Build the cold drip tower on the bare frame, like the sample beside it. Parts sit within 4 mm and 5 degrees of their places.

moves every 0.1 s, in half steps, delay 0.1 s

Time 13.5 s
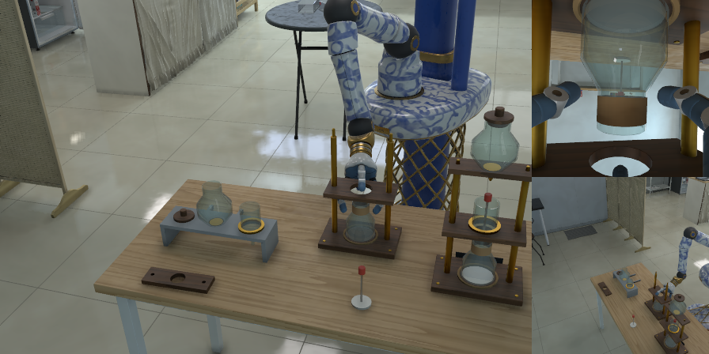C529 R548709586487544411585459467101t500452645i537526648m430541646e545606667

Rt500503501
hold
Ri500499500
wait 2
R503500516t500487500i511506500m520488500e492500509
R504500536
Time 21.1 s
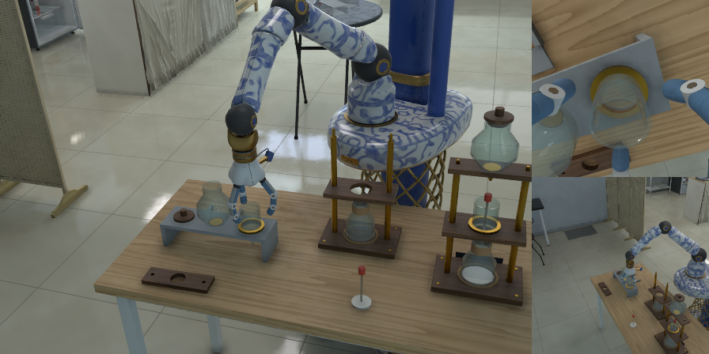C529 R477705581501600500535500406084t500448646i543525647m458524646e509595638

Rt500505500i496498500m504498500
Rt500505500i496497500m504498500
Rt500505500i496497500m504498500
Rt500505500i496497500m504498500
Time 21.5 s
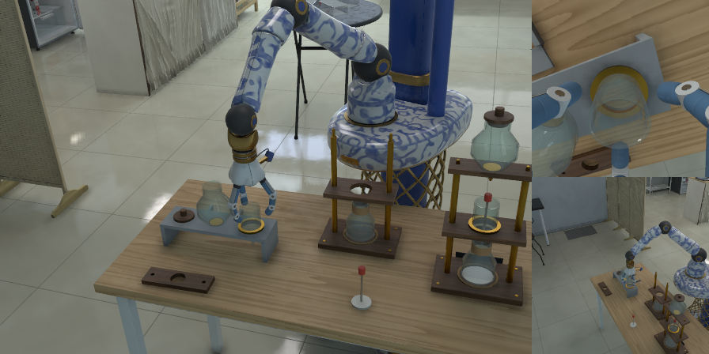C529 R477705581501600500535499406073t500454646i539522647m463522647e509595638

Rt500505500i495498500m504498500
Rt500505500i495498500m504498500
Rt500505500i495498500m504498500
Rt500505500i495497500m504497500
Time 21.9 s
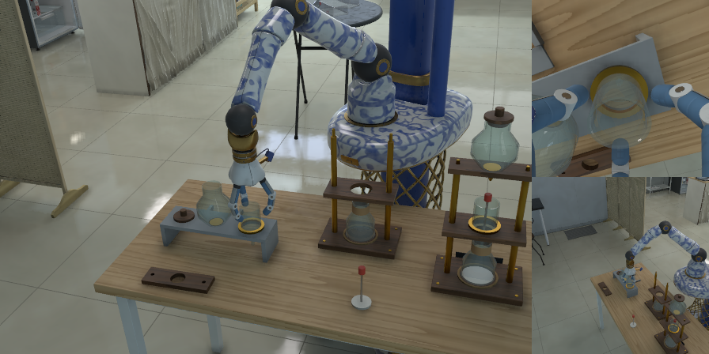C529 R477705581501600500535499406062t500460646i534520647m467519647e509595638

Rt500505500i495497500m504497500
Rt500505500i495497500m504497500
Rt500505500i495497500m504498500
Rt500499500i498499500m500501500
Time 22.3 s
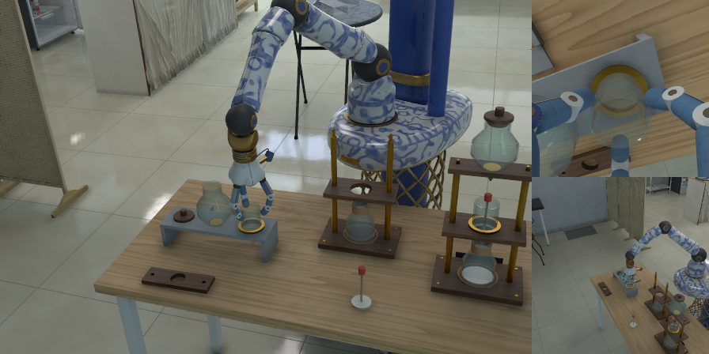C529 R477705581501600500535499406052t500466647i528517647m470517647e509595638

Rt500505498i492495497m508496497
Rt500512496i485491493m516491494
Rt500518494i479488490m522487490
Rm521487491
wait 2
R500482500
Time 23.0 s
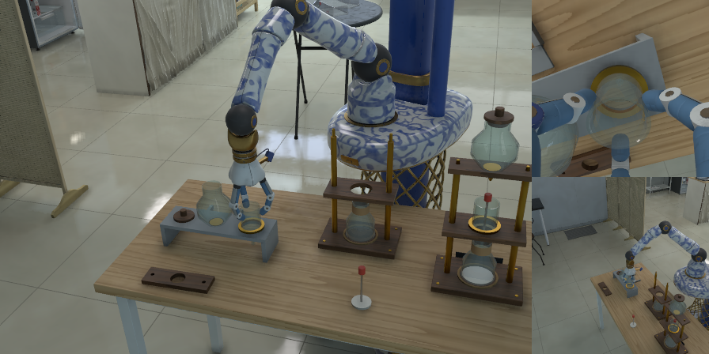C529 R477705581501600500535500406047t500467646i526515646m472516646e509595638

R500462500
R501442502
R500430500
R506438495
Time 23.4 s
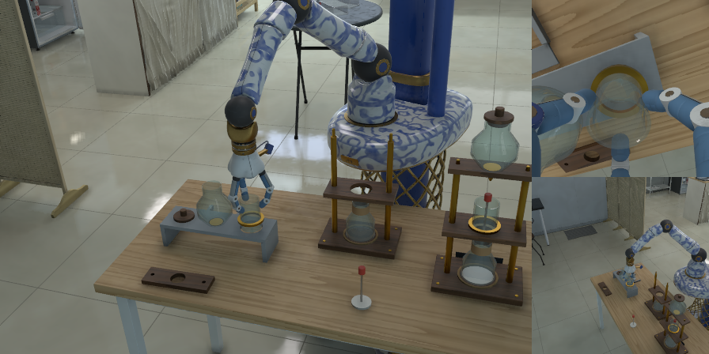C529 R477698581500600500535499406047t500467646i526515646m472516646e511592640

R516450491500498500500
R536446480500494500500
R553436470500490500500
R568430466500488500500
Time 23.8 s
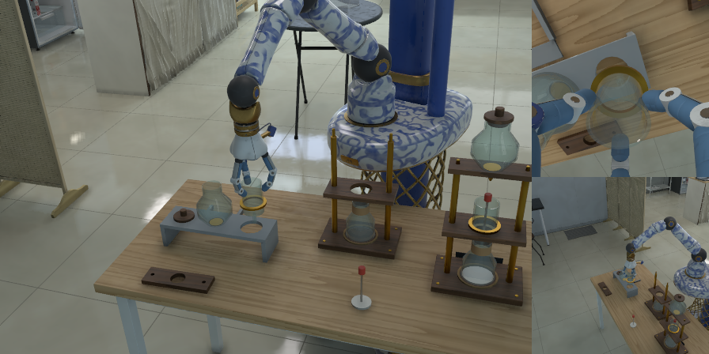C529 R481685579500600499537499407047t500467646i526515646m472516646e517586641

R572428468500488500500
R575428468500488500500e537474503
R575428468500488500500
R576428469499488498500
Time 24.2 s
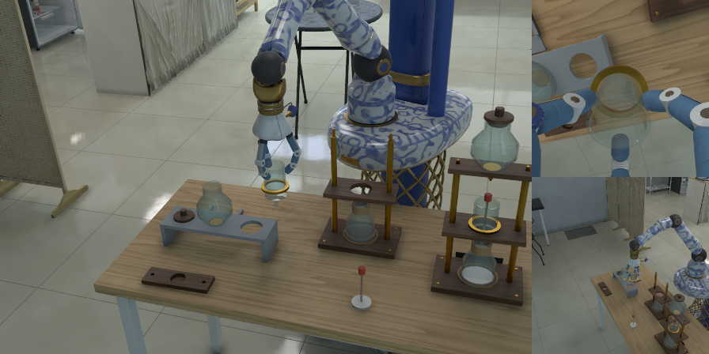C529 R497670572499600499545500411047t500467646i526515646m472516646e526579642

R580428474499488498500
R580430480500488500500
R581430484502488499500i481489492m520487492
R583430493500488497500
